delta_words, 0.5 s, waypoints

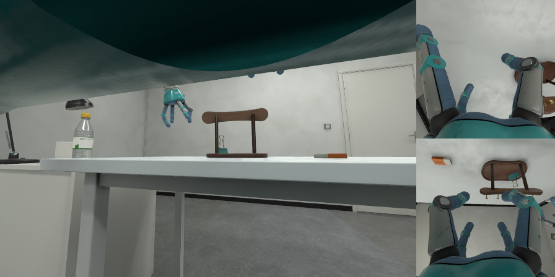R 140 -215 350, 12 81 58, -57 -42 71, 75, tips 0 -44 123, 44 0 123, 0 44 123, -44 0 123. L -116 -132 585, 20 95 25, 84 -29 45, 74, tips 0 44 123, 95 0 110, 0 -44 123, -96 0 109. Camera 8, 0 -11 99, 100 0 0

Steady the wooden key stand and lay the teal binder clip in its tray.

done
